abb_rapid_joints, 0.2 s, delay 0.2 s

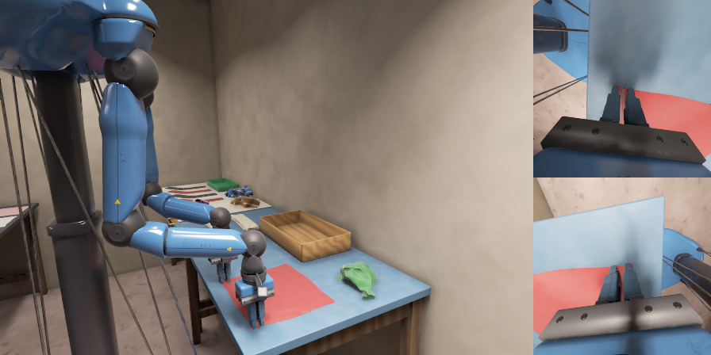R joints 14 -15 98 0 -83 -108, 323 -278 13, 0 0 -100, -100 -7 0, 13. L joints -46 -5 89 0 -84 -40, 299 -10 13, 0 0 -100, 100 7 0, 13. Torso joints 787. Base. Camera 93 -985 541, 36 92 -17, 93 -37 -4
T_ROB_R: MoveAbsJ [14.3,-15.2,98.3,-0.2,-83.0,-108.5], vmax, fine, tool0;
T_ROB_R: g_MoveTo 12.6;
T_ROB_L: MoveAbsJ [-45.7,-5.2,89.3,0.0,-84.0,-40.1], vmax, fine, tool0;
T_ROB_L: g_MoveTo 13.3;
Set_torso [786.6];
Set_base [0.0,0.0,0.0];

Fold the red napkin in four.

T_ROB_R: MoveAbsJ [13.9,-14.3,96.8,-0.1,-82.5,-108.1], vmax, fine, tool0;
T_ROB_R: g_MoveTo 6.4;
T_ROB_L: MoveAbsJ [-44.9,-4.6,88.1,0.1,-83.5,-41.0], vmax, fine, tool0;
T_ROB_L: g_MoveTo 5.7;
